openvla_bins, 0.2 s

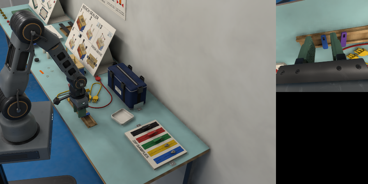R -277 93 1467, -4 79 62, -56 -53 64, 36. Base. Camera 1042, 5 -79 -61

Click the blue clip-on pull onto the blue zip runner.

128 130 130 128 128 128 78 128 128 128
